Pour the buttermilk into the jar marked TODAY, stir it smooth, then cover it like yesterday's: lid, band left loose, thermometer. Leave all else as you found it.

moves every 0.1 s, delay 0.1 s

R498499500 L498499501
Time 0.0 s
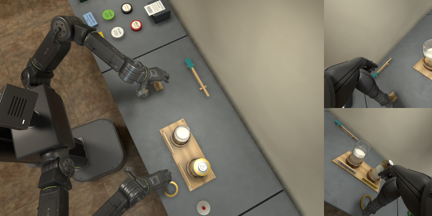C573 R491744246500600500594500535081t513490603i518589604m503590605r489590602l476588586e413686190 L493725345500600500406500465081t513510603i518411604m503410605r489410602l476412586e409676382

B499504501
R499499501 B497513503
B493526506
B490540509
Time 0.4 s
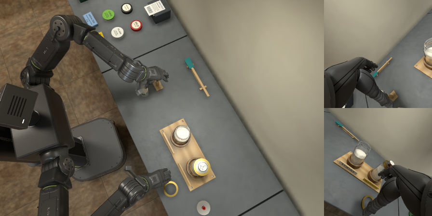C573 R488744253499600501593500536081t513490603i518589604m503590605r489590602l476588586e411686195 L489725351499600501407500464081t513510603i518411604m503410605r489410602l476412586e405676387

B487551512
B485558513
B483562514
L500500497 B483563514
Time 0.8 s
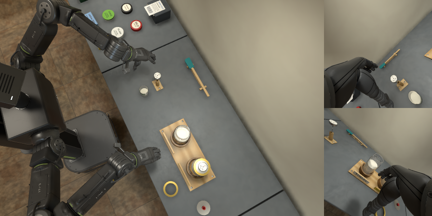C573 R475744280500600500592500540081t513490603i518589604m503590605r489590602l476588586e401686216 L471724378500600500408500460081t513510603i518411604m503410605r489410602l476412586e388675408

B484561514
B486556513
B488549511
B490538509
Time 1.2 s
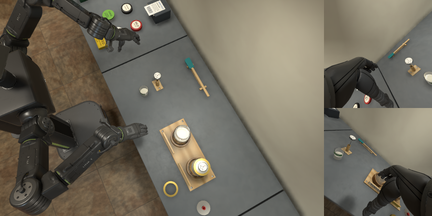C573 R463743301500600500590500543081t513490603i518589604m503590605r489590602l476588586e390686237 L456724399500600500410500457081t513510603i518411604m503410605r489410602l476412586e370676428

B494525506
B497511503
hold
hold
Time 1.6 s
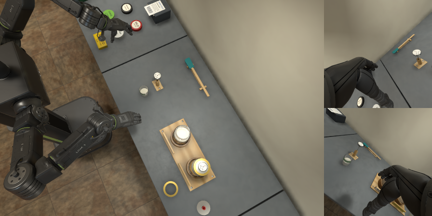C573 R459744307500600500590500544081t513490603i518589604m503590605r489590602l476588586e387686243 L452725405500600500410500456081t513510603i518411604m503410605r489410602l476412586e365676434

R499500498
hold
hold
hold
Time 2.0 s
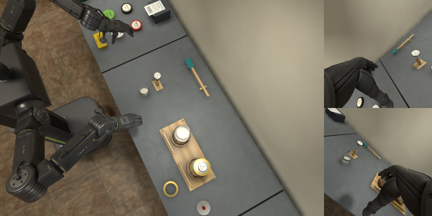C573 R459744307500600500590500544081t513490603i518589604m503590605r489590602l476588586e387686243 L451724405500600500410500456081t513510603i518411604m503410605r489410602l476412586e365676434

hold
hold
R500502503503501500500t500501500i500499500r500497500l500498501
R501505508507503501500t500511503i500494502m500497501
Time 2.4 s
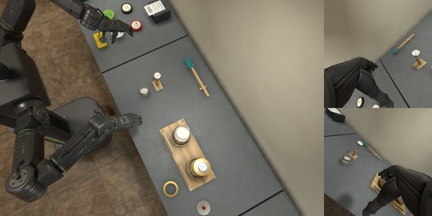C573 R459744307500600501590500543081t513490603i518589604m503590605r489589602l476587586e387686243 L452725404500600500410500456081t513510603i518411604m503410605r489410602l476412586e365676434

R505511515513505503500t500502501i500498501m500498500r500498500l500499501
R508516521518507504500m500498500
R511521526523509505500
R511524530527511505500m500499500
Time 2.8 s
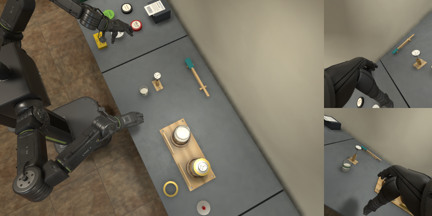C573 R462749314496598520593496536081t512493604i518586605m503587605r490587602l476586587e392693242 L452725405500600500410500456081t513510603i518411604m503410605r489410602l476412586e365676434

R511526532529511505500
R510527534529511505500
R510527535529511505500
R509527535529512506500
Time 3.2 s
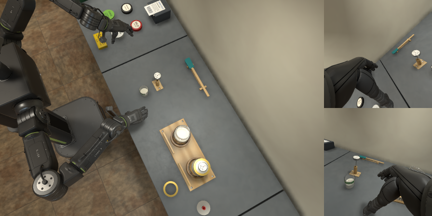C573 R467759328495583555598492520081t512492604i518586605m503587606r490587602l477585587e399710240 L451724405500600500410500456081t513510603i518411604m503410605r489410602l476412586e365676434

R509528535529512506500
R508528536529512506500e501612516
R506528538529512505500
R504529538528511505500
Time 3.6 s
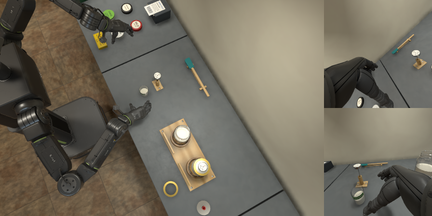C573 R470767339499562578600495506081t512492604i518586605m503587606r490587602l477585587e401747244 L452724404500600500410500456081t513510603i518411604m503410605r489410602l476412586e365676434

R503530534525510504500
R502531528520508504500
R501527519514506502500
R500522512508504501500
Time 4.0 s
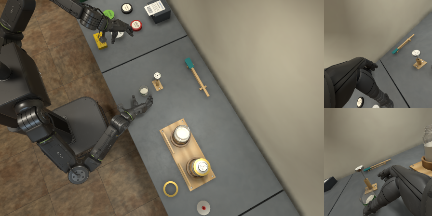C573 R472778350505539592600500494081t512492604i518586605m503587606r490587602l477585587e396770255 L452725405500600500410500456081t513510603i518411604m503410605r489410602l476412586e365676434

R499513505
hold
hold
R499499500500500500500
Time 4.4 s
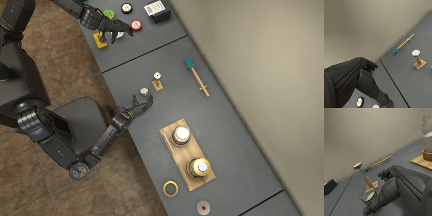C573 R472780351507537592600500493081t512492604i518586605m503587606r490587602l477585587e394774258 L452725405500600500410500456081t513510603i518411604m503410605r489410602l476412586e365676434

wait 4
R498498501
hold
R498498501
hold
hold
R499503504t500507501i500496500m500495500r500495500l500496502
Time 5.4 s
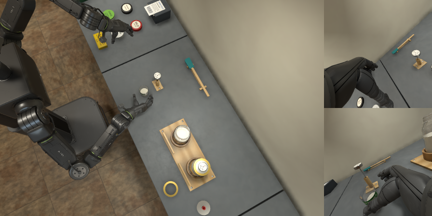C573 R472780351507537592600500493081t512492604i518586605m503586606r490587602l477585587e395774258 L452725405500600500410500456081t513510603i518411604m503410605r489410602l476412586e365676434

R499508509i500491500m500490500r500490500
R500514516m500496500r500495500l500496502
R500518521t500503500m500496500r500495500l500496502
R500520522t500502500m500497500
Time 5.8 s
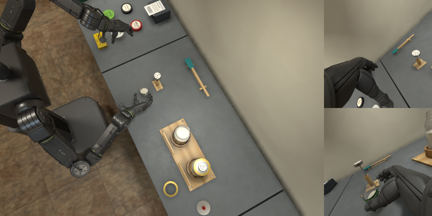C573 R472784355506537593600500493066t513499605i518577606m503580606r490580602l477580590e395778262 L451724405500600500410500456081t513510603i518411604m503410605r489410602l476412586e365676434

R499519520t500502500l500498501
R499514515t500502500i500498500m500499500
R499509510t501515500i500491500m500497499
Rt500500499i500499500m500500499
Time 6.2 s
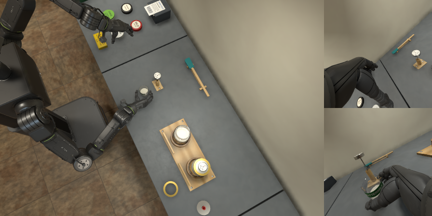C573 R473790361506537593600500493059t513504605i518574605m503576605r490578602l477578591e394782268 L452725405500600500410500456081t513510603i518411604m503410605r489410602l476412586e365676434

R499501502t500510500i500495500m500496500
R499500501t499494499i500505500m500501500
hold
hold
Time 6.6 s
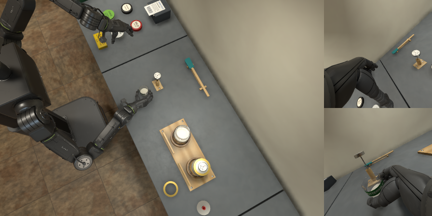C573 R473790361507537592600500493057t512505605i518575606m503575605r490578602l477578591e394783269 L452725405500600500410500456081t513510603i518411604m503410605r489410602l476412586e365676434

Rt500502500i500497500m500497500r500498500l500497501
Rt500510500i500490500m500491500r500492500l500492501
Rt500513500i500489500m500488500r500488500l500489501
Rt500511500i500489500m500488500r500488500l500488500
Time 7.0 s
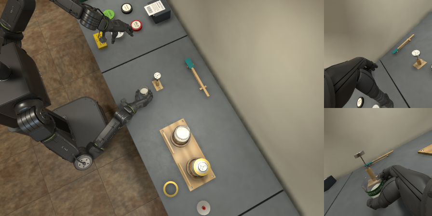C573 R473790361507537592600500493046t512510605i518568606m503569605r490571602l477570592e394783269 L452725405500600500410500456081t513510603i518411604m503410605r489410602l476412586e365676434

Rt501504500i500499500m500501500r500496500l500498500
Rt501515498i500496499m500500499
Rt502527494i500492498m500498498r500500499
Ri499489498m500495499r500496499
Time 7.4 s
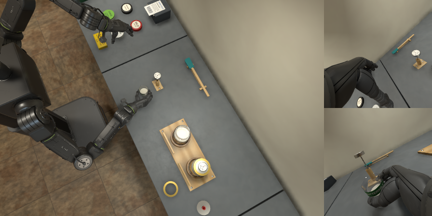C573 R473790361507537592600500493043t513513604i518569605m503570605r489568602l477568592e394783269 L451725405500600500410500456081t513510603i518411604m503410605r489410602l476412586e365676434

R499498500t502526493i499483497m500489498l500498500
R499495500l500496500
R499490500t501525494
R501480498
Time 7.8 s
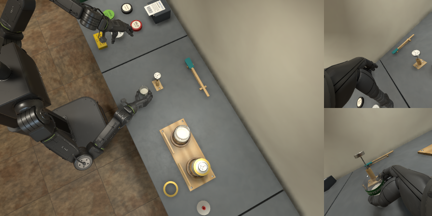C573 R473789361507538592600500493042t513513604i517568605m503568605r489567602l477564592e395783269 L452725405500600500410500456081t513510603i518411604m503410605r489410602l476412586e365676434

R503469495499501499500
R510460488497502498500
R518455480495504498500e520478488
R526455471493505497500e523472484
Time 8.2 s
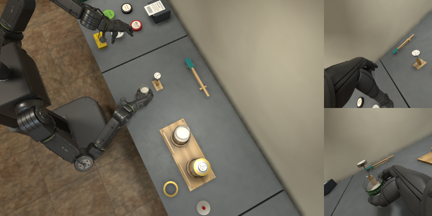C573 R476778358509540591600499491042t513513604i517568605m503568605r489566602l477564592e399778266 L451725405500600500410500456081t513510603i518411604m503410605r489410602l476412586e365676434

R532457465492507496500t500526493e522468483
R534460460492507495500
R535460458491508495500
R534460456491508496500
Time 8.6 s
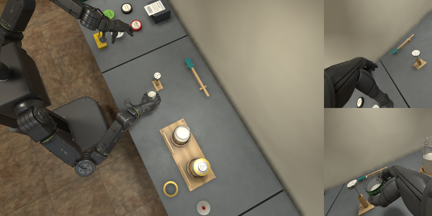C573 R488764344518548586598493483042t513513604i517568605m503568605r489566602l477564592e405767260 L452725405500600500410500456081t513510603i518411604m503410605r489410602l476412586e365675434

R534460456491508496500
R533461455491508496500
R531462454491507496500
R530462453491507495500
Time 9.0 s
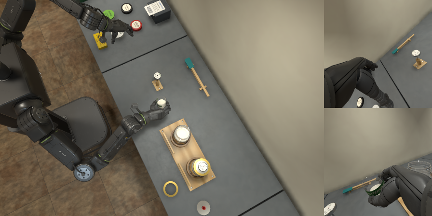C573 R501750326529557577596486475042t512513604i517567605m503568605r489566602l477564592e410756255 L452725405500600500410500456081t513510603i518411604m503410605r489410602l476412586e365675434

R529462452491507495500
R528464451491508495500
R528469449491508496500
R527477447491509496500t499526493
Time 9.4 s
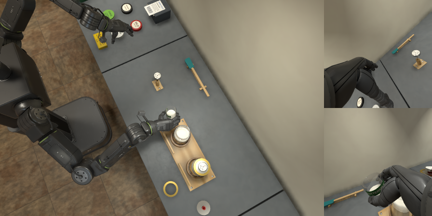C573 R511740311537562569593479469042t512513604i517567605m503568605r489566602l477564592e412747253 L452725405500600500410500456081t513510603i518411604m503410605r489410602l476412586e365675434

R527485445491509496500
R526496444490508495500
R524506445490508495500
R519517453492507496500
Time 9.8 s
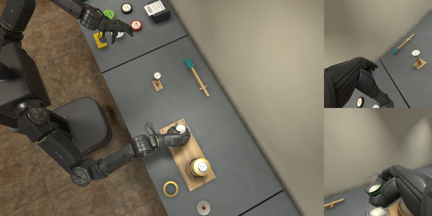C573 R520737291546567558588471464042t510513604i517567605m503568605r489567602l477564592e413743252 L452725405500600500410500456081t513510603i518411604m503410605r489410602l476412586e365675434

R514525464494506497500
R508527478t502527493i500485498
R503523489498502499500
R500514496e498502499
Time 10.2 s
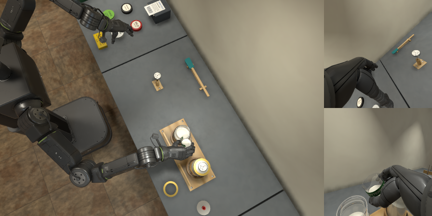C573 R525746281550569552586466461042t510513604i517567605m503568605r489567602l477564592e412745251 L452725405500600500410500456081t513510603i518411604m503410605r489410602l476412586e365675434

hold
hold
hold
hold
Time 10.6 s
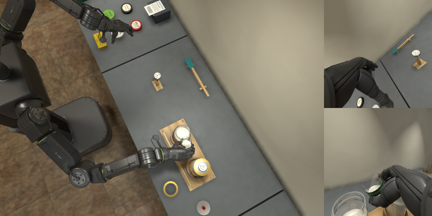C573 R525748281551569552586466461042t511513604i517567605m503568605r489567602l477564592e411744251 L452724405500600500410500456081t513510603i518411604m503410605r489410602l476412586e365675434

Rt503527493
hold
R497498501
hold
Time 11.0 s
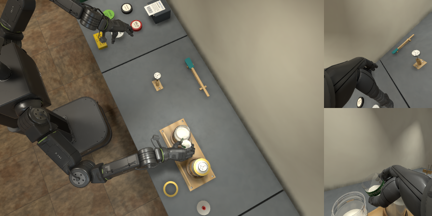C573 R525748281551569552586466461042t511513604i517567605m503568605r489567602l477564592e411744251 L452725405500600500410500456081t513510603i518411604m503410605r489410602l476412586e365675434

hold
hold
R498498501497500499500
R498498502494500498500
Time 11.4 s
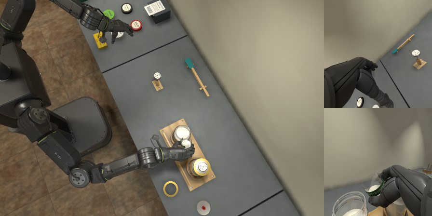C573 R525748281551570550586465461042t512513604i517567605m503568605r489567602l477564592e411744250 L452725405500600500410500456081t513510603i518411604m503410605r489410602l476412586e365675434

R498498504488500497500
R498499506484500497500
R498499508480500496500
R497499508479500496500
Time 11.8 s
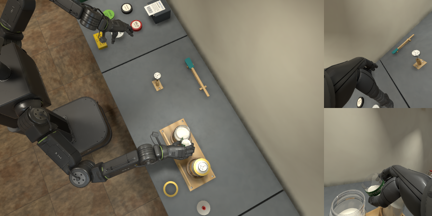C573 R525748282554576536584456469042t512513604i517567605m503568605r489567602l477564592e412744251 L452725405500600500410500456081t513510603i518411604m503410605r489410602l476412586e365675434

R497497507479500495500
R497496506481500496500
R497496505483500496500
R497496504485500497500
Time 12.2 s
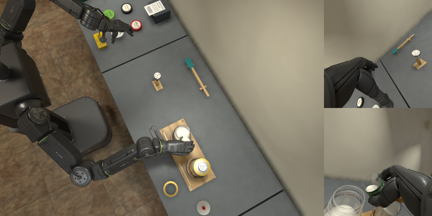C573 R525747283557580520582447479042t512513604i517567605m503568605r489567602l477564592e412744252 L452725405500600500410500456081t513510603i518411604m503410605r489410602l476412586e365675434

R497496504485500497500
R498495504486500497500
R498495504486500497500
R498496504486500497500
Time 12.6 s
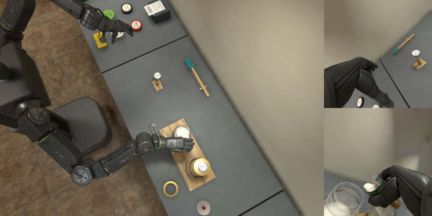C573 R524747284559580506580441489042t512513604i517567605m503568605r489567602l477564592e413744253 L452725405500600500410500456081t513510603i518411604m503410605r489410602l476412586e365675434

R497496504486500497500
R497496505486500497500
R497496505486500497500
R497496505486500497500
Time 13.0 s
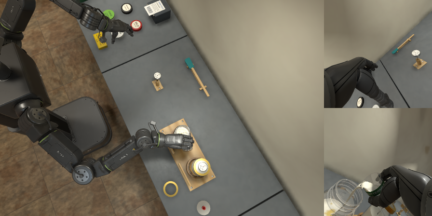C573 R524746285562578493578438499042t512513604i517567605m503568605r489567602l477564592e414745253 L452725405500600500410500456081t513510603i518411604m503410605r489410602l476412586e365675434

R497496505486500497500
R497496505486500497500
R497496505486500497500
R498496505486500497500
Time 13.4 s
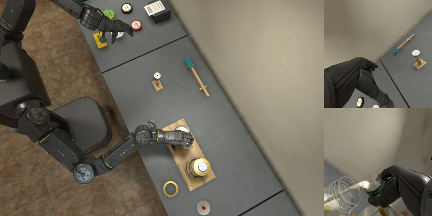C573 R524745286565573478576436511042t512513604i517567605m503568605r489567602l477564592e415745254 L452725405500600500410500456081t513510603i518411604m503410605r489410602l476412586e365675434

R497497505486500497500
R497497505486500497500
R497497506486500497500
R497497506486500497500
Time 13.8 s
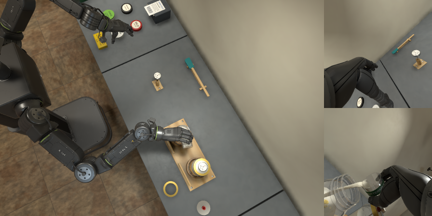C573 R524744287567567468574436520042t512513604i517567605m503568605r489567602l477564592e415746255 L452725405500600500410500456081t513510603i518411604m503410605r489410602l476412586e365675434

R497497507484500496500
R497497507483500496500
R497497507483500496500
R497497507484500497500
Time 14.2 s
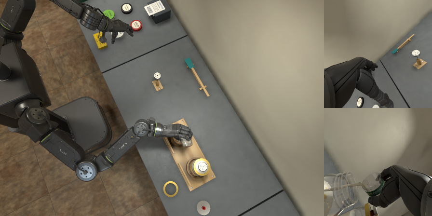C573 R523743289570556454571439534042t512513604i517567605m503568605r489567602l477564592e416747257 L452725405500600500410500456081t513510603i518411604m503410605r489410602l476412586e365675434

R498498506488500498500
R498498504491500498500
hold
hold
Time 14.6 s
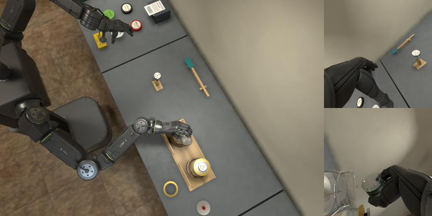C573 R523742290571549449570441540042t512513604i517567605m503568605r489567602l477564592e417747258 L452725405500600500410500456081t513510603i518411604m503410605r489410602l476412586e365675434

hold
hold
hold
hold
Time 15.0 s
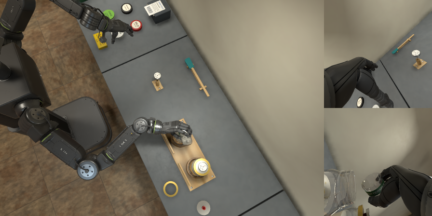C573 R523742290571549449570441540042t512513604i517567605m503568605r489567602l477564592e417747257 L452725405500600500410500456081t513510603i518411604m503410605r489410602l476412586e365675434

hold
hold
hold
hold
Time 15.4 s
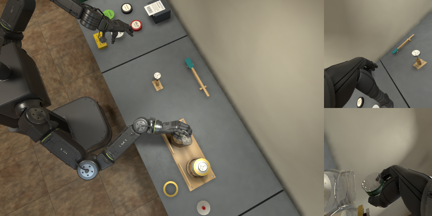C573 R523742290571549449570441540042t512513604i517567605m503568605r489567602l477564592e417747257 L452725405500600500410500456081t513510603i518411604m503410605r489410602l476412586e365675434

R498499499503500501500
R499499498508500502500
R500499494515500503500e499496497
R500499492522500504500e498495495
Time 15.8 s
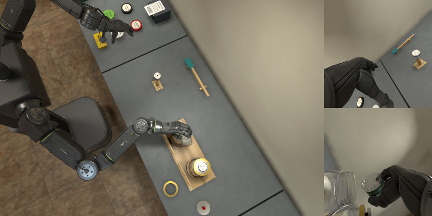C573 R523743289569556455572439533042t512513604i517567605m503568605r489567602l477564592e416747257 L452725405500600500410500456081t513510603i518411604m503410605r489410602l476412586e365675434

R500497489528500505500
R499495491532500507500
R496490499533499508500
R491487511532498509500
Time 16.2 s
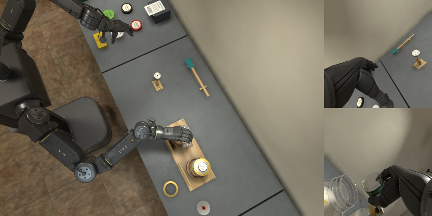C573 R523743287565572476576436513042t512513604i517567605m503568605r489566602l477564592e415744255 L452724405500600500410500456081t513510603i518411604m503410605r489410602l476412586e365676434

R483484530530496510500
R476486546529495512500
R469493558528493513500
R465502562528493514500e506510512
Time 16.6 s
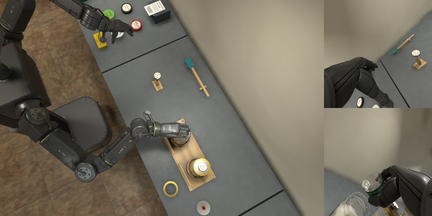C573 R517739301555583508583445495042t512513604i517567605m503568605r489567602l477564592e417745257 L452724405500600500410500456081t513510603i518411604m503410605r489410602l476412586e365676434

R463516562528492514500
R462527560527492513500
R461537558527492513500
R461542556526493513500
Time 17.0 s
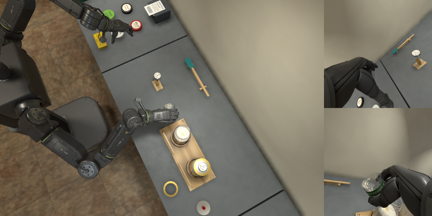C573 R504746323540583540591462488042t512513604i517567605m503568605r489567602l477564592e416752260 L452725405500600500410500456081t513510603i518411604m503410605r489410602l476412586e365676434

R460545554526493513500
R458546552526493513500
R457547550526492513500
R456547549526492513500e475540513
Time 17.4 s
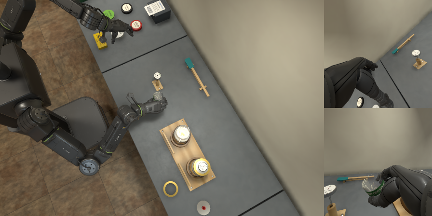C573 R490762343524571567597480486042t512513604i517567605m503568605r489567602l477564592e411765264 L452725405500600500410500456081t513510603i518411604m503410605r489410602l476412586e365676434

R457548546525493513500e472540514
R459548541524494512500
R467547532519495510500
R475544523514496507500
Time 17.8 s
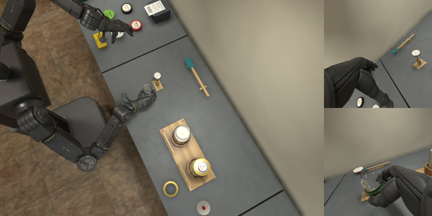C573 R476778358509551586600497491042t512513604i517567605m503568605r489567602l477564592e400779268 L451725405500600500410500456081t513510603i518411604m503410605r489410602l476412586e365676434

R485538513
R492531506503499502500
R497520502
R499511500
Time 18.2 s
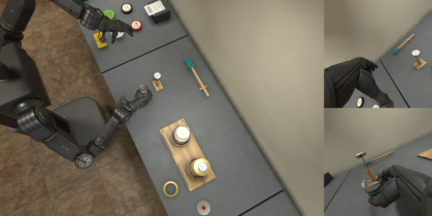C573 R473790362506545589600502493042t512513604i517567605m503568605r489567602l477564592e395783271 L452725405500600500410500456081t513510603i518411604m503410605r489410602l476412586e365676434

hold
R499502500500500500500
hold
hold
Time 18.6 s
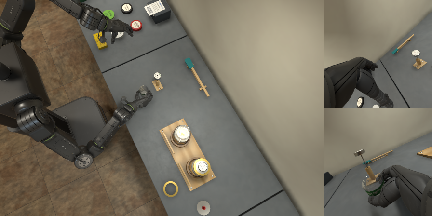C573 R473790361506544589600501493042t513513604i518567605m503568605r489566602l477564592e395784271 L451724405500600500410500456081t513510603i518411604m503410605r489410602l476412586e365676434

Rt499527493
Rt499520496i500489499m500493499r500497500
Rt500507499i500496500m500498500r500499500
Rt500499500i500501500m500501500r500501500l500501500
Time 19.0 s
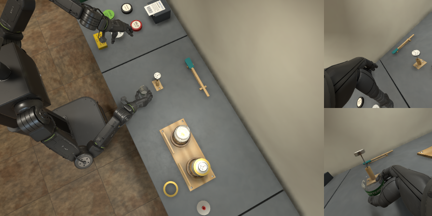C573 R473791361506544589600501493043t513512604i518567605m503568605r489567602l477564592e395784271 L451724405500600500410500456081t513510603i518411604m503410605r489410602l476412586e365676434

Rt500499500i500501500m500501500r500501500l500502500
Rt500499500i500502500m500502500r500502500l500503500
Rt500499500i500503500m500503500r500503500l500503500
R499498500t500494500i500506500m500506500r500506500l500507500
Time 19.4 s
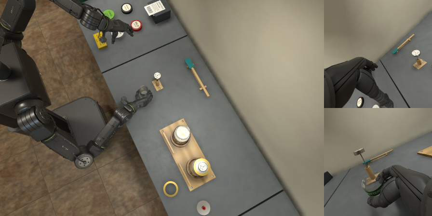C573 R473791362506545589600502493048t513510604i518570605m503571605r489569602l476567592e395784271 L452725405500600500410500456081t513510603i518411604m503410605r489410602l476412586e365676434

Rt500489500i500510500m500511500r500511500l501510499
Rt500485500i500512500m500514500r500514500l501513497
Rm500510500
Rt499494500m500503500l500507497
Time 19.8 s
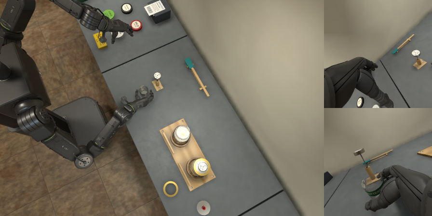C573 R473791361506545589600502493075t513496605i518582606m503584605r489583602l477580590e395784271 L452724405500600500410500456081t513510603i518411604m503410605r489410602l476412586e365676434

hold
Rm500499500
Rt500501500
hold
